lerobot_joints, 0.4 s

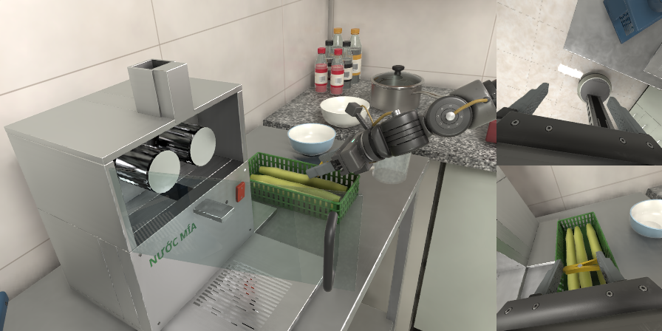R joints 4 67 -36 94 3 -24 75, 545 -565 99, 83 -11 -54, -13 -99 0, 62. L joints 143 44 -132 115 -75 32 152, 453 358 432, 0 0 -100, 0 -100 0, 110. Torso joints 879. Camera 333 199 548, 40 -78 -49, -90 -42 -7
{"right_j1.pos": 4.2, "right_j2.pos": 67.4, "right_j3.pos": -36.3, "right_j4.pos": 94.0, "right_j5.pos": 3.5, "right_j6.pos": -23.5, "right_j7.pos": 74.7, "right_grip.pos": 57, "left_j1.pos": 143.2, "left_j2.pos": 44.2, "left_j3.pos": -131.5, "left_j4.pos": 115.0, "left_j5.pos": -74.7, "left_j6.pos": 32.0, "left_j7.pos": 151.5, "left_grip.pos": 100, "t1.pos": 878.7}

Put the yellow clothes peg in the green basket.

{"right_j1.pos": 6.1, "right_j2.pos": 62.1, "right_j3.pos": -37.5, "right_j4.pos": 87.0, "right_j5.pos": 4.3, "right_j6.pos": -20.1, "right_j7.pos": 71.0, "right_grip.pos": 55, "left_j1.pos": 143.3, "left_j2.pos": 44.2, "left_j3.pos": -131.5, "left_j4.pos": 115.0, "left_j5.pos": -74.7, "left_j6.pos": 32.0, "left_j7.pos": 151.5, "left_grip.pos": 100, "t1.pos": 878.7}
